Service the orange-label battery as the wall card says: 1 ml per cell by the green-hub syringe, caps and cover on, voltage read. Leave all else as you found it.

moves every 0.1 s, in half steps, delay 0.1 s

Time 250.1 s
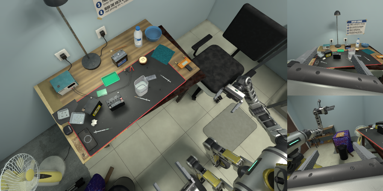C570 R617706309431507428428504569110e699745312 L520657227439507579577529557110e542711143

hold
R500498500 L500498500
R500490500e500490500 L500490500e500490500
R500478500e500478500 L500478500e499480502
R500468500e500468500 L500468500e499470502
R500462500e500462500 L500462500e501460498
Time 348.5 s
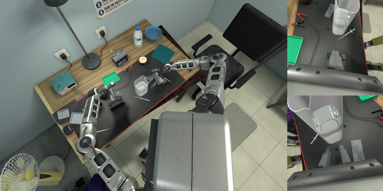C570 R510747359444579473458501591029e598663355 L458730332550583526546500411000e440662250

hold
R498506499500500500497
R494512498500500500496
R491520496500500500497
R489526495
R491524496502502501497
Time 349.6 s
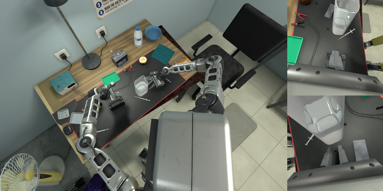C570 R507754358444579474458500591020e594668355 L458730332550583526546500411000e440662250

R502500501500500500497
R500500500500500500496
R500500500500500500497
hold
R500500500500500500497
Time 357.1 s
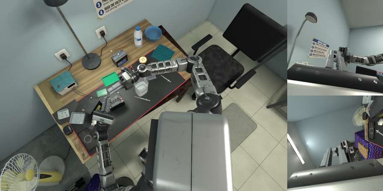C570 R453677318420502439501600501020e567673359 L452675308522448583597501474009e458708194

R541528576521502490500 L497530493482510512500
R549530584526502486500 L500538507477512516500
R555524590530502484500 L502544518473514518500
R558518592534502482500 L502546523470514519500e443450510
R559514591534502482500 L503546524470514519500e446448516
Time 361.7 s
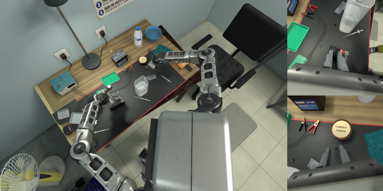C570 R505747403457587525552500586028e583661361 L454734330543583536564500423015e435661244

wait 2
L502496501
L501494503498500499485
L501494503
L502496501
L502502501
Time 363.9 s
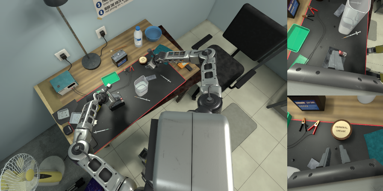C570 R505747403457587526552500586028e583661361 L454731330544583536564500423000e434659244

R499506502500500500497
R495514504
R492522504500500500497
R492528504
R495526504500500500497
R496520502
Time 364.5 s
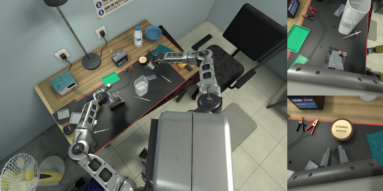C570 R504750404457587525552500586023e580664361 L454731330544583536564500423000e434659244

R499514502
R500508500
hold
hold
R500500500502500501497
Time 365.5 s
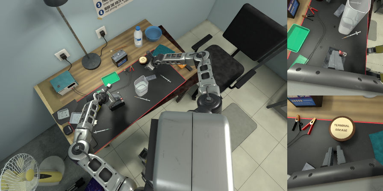C570 R503755404457587525552500586012e578666361 L454731330544583536564500423000e434659244

hold
R500500500500500500497
hold
hold
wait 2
R500486500 L500488500501500498500
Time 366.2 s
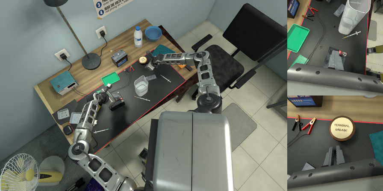C570 R503755404457587526552500586009e578666361 L454731330544583536564500423000e434659244

R500470500 L499476502504500498500
R500448500496500502500 L499464502509498494500
R501430498489500505500 L500456500514494490500
R498412499483498508500 L499450502521492487500
R500402500477496509500 L499448502526490484500
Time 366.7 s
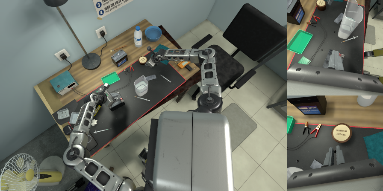C570 R503742404455587521552506586009e582661361 L454722330547577544566503425000e432657239

R500396500473494511500 L502450501527490482500
R498396499471494514500 L500450500528490480500
R498396499468496515500 L500450500528490480500
R498398499469496513500 L500450500530488481500
R497406491469494513500 L500450500530488481500
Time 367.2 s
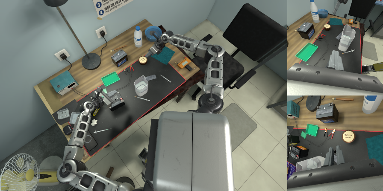C570 R503713404445583496546534582009e588654361 L454708331553554566574509433000e427661226

R491418477469494513500 L499452497530490481500
R484442456469496513500 L504458491530490481500
R476464436468496512500 L510468482528488480500
R471484415467494514500e508500498 L513480473528488480500
R465496402468494515500 L519490465530490481500
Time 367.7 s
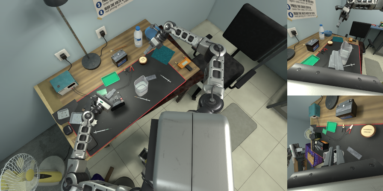C570 R499696393436571471536561570009e588652361 L456697328551524582583512445000e428672213

R463500398468496515500 L522498460530490481500
R463500398467496514500 L524498458530490481510
R463500398467494514500 L523498455528490480507e559574445
R463500398468494515500 L523498455528490480505e568570449
R465496399469494513500 L524492458530488481500e578568456
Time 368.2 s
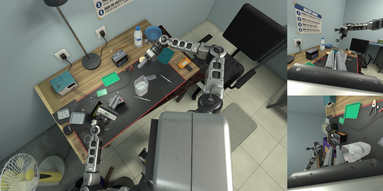C570 R489696365430550449524584549009e590655360 L461696317544493589590510457004e439693197

R463492400469494513500 L522486460530488481506
R463488400468496515500 L521480461530490481500
R463484400468496515500 L519476465528490480503
R465480402469494513500 L520474470527490482500
R467480403469494513500 L520476477526490484500
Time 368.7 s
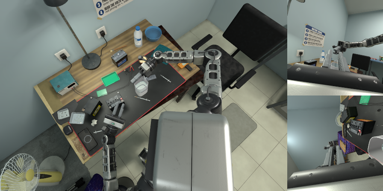C570 R480694340428526436512596526009e588661360 L467691307532465588594505468020e461708188

R469482414472496513500 L519480493521492487500
R473484426476496510500 L518484510514494490500
R481488446483498508500e478524497 L512492518509496494500
R487494465488498507500 L508498520
R494496484 L505500513
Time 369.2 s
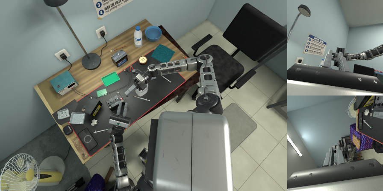C570 R473689318429503429501600503009e581670358 L471686306521447582597500475020e475715191

hold
hold
hold
L502500504
L503500509
L504500515
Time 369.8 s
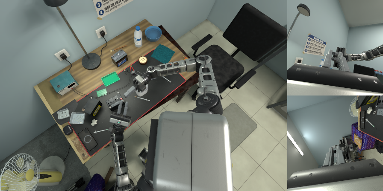C570 R472689316430500429500600500009e580671358 L472686308521447582597500475020e476716193

L505500518
L506500516
L507500514
L505500511
L501500506
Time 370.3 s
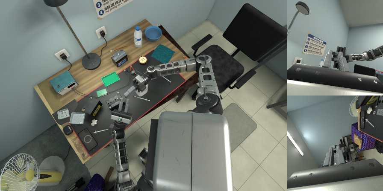C570 R472689316430500429500600500009e580671358 L473686312521447582597500475020e476716197

hold
L499500502
L499500502500500500497
L500500500
L501500498500500500497
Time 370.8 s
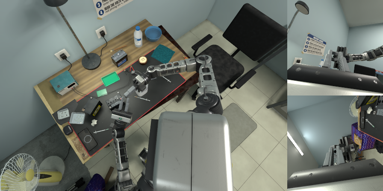C570 R472689316430500429500600500009e580671358 L473686313521447582597500475017e476716198

hold
L500502500500500500497
hold
L500500500500500500497
hold
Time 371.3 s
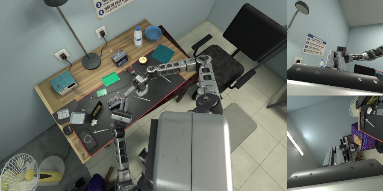C570 R472689316430500429500600500009e580671358 L474687313521447582597500475011e476716197

hold
hold
R500500500500500500510
hold
hold
hold
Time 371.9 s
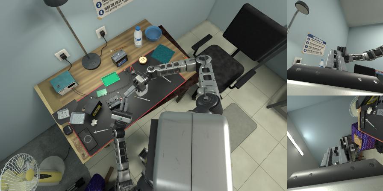C570 R472689316430500429500600500019e580671358 L474686313521447582597500475009e476716197

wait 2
R503500509 L497500491
R508502520503500499500 L492502480499502502500
R515504527507498500500 L486510478493504503500
R519508530513498502500 L482518483488506507500
R522512522522496503500 L479528495482508512500
R524516511531494504500 L476536508477512516500
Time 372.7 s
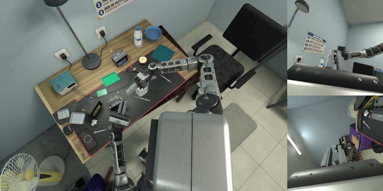C570 R475690321430504428499600506019e583669359 L471689309525452584596501472009e472714192

R527516503534492504500 L473540518473514518500
R529514500535492505500 L473540525470512519500
R530510499535492505500 L471536529470512519500
R530506499534494506500 L468528529470514519500e418440529
R530504499534492506500 L463518533470514519500e419432537
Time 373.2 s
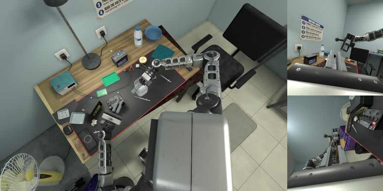C570 R482693323435523428493593536019e588663359 L464699314541479589591508460009e452704194

R533502498535492505500 L461508536470512519500e429430544
R533500498535492505500 L463504537470512519500e438426550
R532500500537492506500 L464504536470514519500
R527504499535492505500 L469510532470514519500
R523510498535494505500 L476520525470512519500
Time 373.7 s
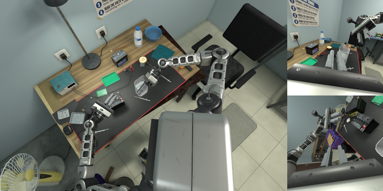C570 R491694322437543435485575564019e596655358 L454702323553511584584510446009e434685207

R517516500535494505500 L484534516470512519500
R513522499535492505500 L493546507470514519500
R508528498535492505500 L498554503470514519500
R504532501535492505500 L501556503470514519500
R504532501535492505500 L502556501472512517500
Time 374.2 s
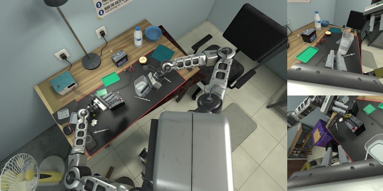C570 R495699322439560448477549584019e599652357 L450712327558542570575507434009e429673220

R504532501534494506500 L500558500473512518500
R503532499535494505500 L499556497477510516500
R504532501535492505500 L498550499482508512500
R504528501533492505500 L500542500490506508500
R504524501528494505500 L500530500495502504500
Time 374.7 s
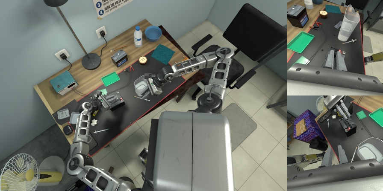C570 R496707322438571466469517593019e599653357 L449727327557565551567501426009e431670231

R502518501522496503500 L501516498
R500510500513498502500
R500504500506500502500
hold
hold
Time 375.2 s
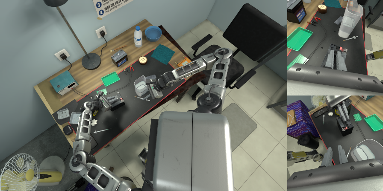C570 R497711322437574476465501594019e598655357 L450731327556567549566500425009e433671233

L500506500
L500510500
L500512500
L499508502
L501506503498500503500
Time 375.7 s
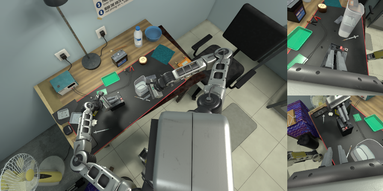C570 R497712322437574477466500594019e598655357 L450733327556567549566500425009e433672233

L505502503494500506500
L507504504488502514500
L505506503485502519500
L502506501484500520500
L500504500483498518500
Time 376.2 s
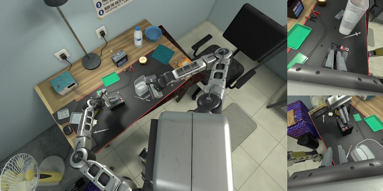C570 R497712322437574477466500594019e598655357 L450734328550575543565500424009e433668237

L497502501489500512500
L498502499497500505500
L498502499
hold
L498502499500500500505
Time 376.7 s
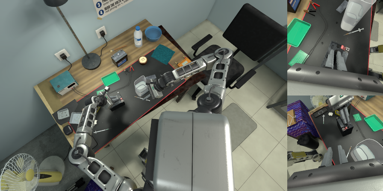C570 R497712322437574477466500594019e598655357 L450734328543582537566500425009e434664240

hold
L500500500
hold
hold
hold
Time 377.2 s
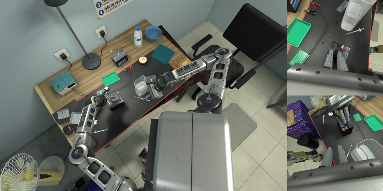C570 R497712322437574477466500594019e598655357 L450734328542582538566500425014e434664240

hold
L500496500
L499492502500500500486
hold
L499498502
hold
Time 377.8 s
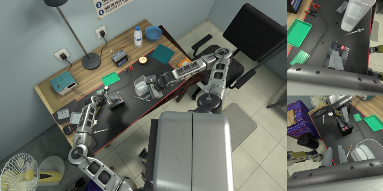C570 R497712322437574477466500594019e598655357 L450733328542582538566500425000e433663240

hold
L500504500
L501508498
L501514498
L500518500
L500522500
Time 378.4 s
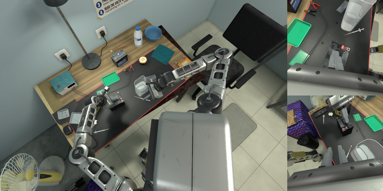C570 R497711322437574477466500594019e598655357 L450734328543582538566500425000e434664240

L500526500
L500524500497500501500
L500520500e503498509
L500506500e499492504
L500492500
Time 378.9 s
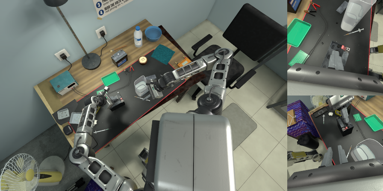C570 R497712322437574477466500594019e598655357 L450734328543582538566500425000e434664241

L500480500
L500474500
L500484500
hold
hold
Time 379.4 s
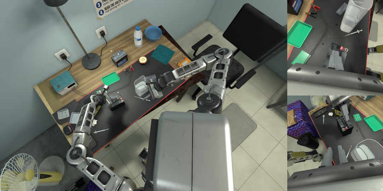C570 R497711322437574477466500594019e598655357 L450730328543583537566500425000e433661240

R500490500 L500488500500500500528
R498476503 L500478500
R489458509500504500500 L500468500
R478444519502508501500 L499464502
R467432528501512503500 L499466502
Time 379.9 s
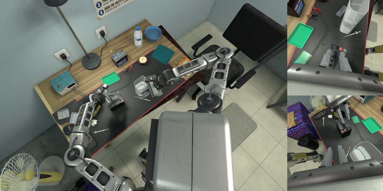C570 R495705324436574478468500595019e598653357 L450725328542583537566500425028e432658239

R457428539499516502500 L500472500
R451426544499518502500e464486517 L500484500
R447426546499520504500
R450434541499518504500
R459444535499516504500
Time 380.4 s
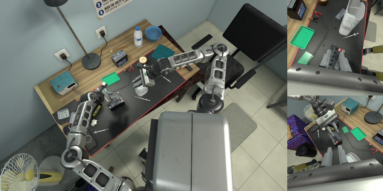C570 R482685335432572488483500599019e590650360 L450720328542583537566500425028e431655238

R470460526501512503500
R482474517501508503500
R490488508
R498496503
hold
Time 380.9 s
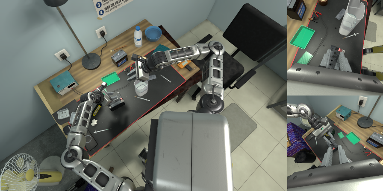C570 R477677339430571493491500600019e584649362 L450720328543583537566500425028e431655238

hold
L498500499
L498500496 B500500499
R502500501 B501500497
R503500502 L501500496 B502500495
R505500503500502500500 L499500494500498500500 B502500494
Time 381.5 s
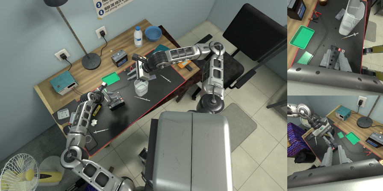C570 R477677340430571494491500600019e585649362 L450720328543582537566500424028e430655238

R505502503 L498500492 B503500492
R507500504500502500500 L499500487500498500500 B503500490
R507500504 L496500485500496500500 B504500488
R506500502500502500500 L495500482500496500500 B504500486
R506500502 L495500479500496500500 B505500485
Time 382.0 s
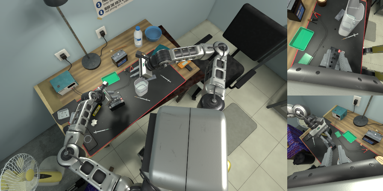C570 R481677344429571497496500600019e589649361 L451720329543583537565500424028e427655240

R505502503 L491502477500496500500 B506500483
R505500503500502500500 L489500473500494500500 B506500482
R505500503 L490500472500494500500 B506500481
R504500501 L489500471500492500500 B506500480
R504500501 L487500469500492500500e485486468 B507500479
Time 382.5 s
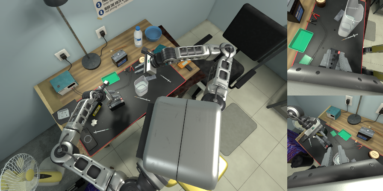C570 R488677351429571504505500600019e597649359 L453720330544582536564500423028e421653242

R503500502498502499500 L485500466498492499500 B508500478
R503500502 L486500464498492499500 B508499477
R503500502 L486502464500492500500 B507499476
R503500502 L484500463500492500500 B507500476
L481500461500492500500 B508500476
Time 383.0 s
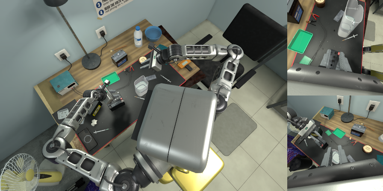C570 R495677358430571509513500599019e605648356 L453721331544583535563500422028e415650246

L479500459500492500500 B508500476
L482500462500490500500 B508500476
L484500460500490500500 B508500476
L481500461500492500500 B508500477
L481500463500492500500 B508500477
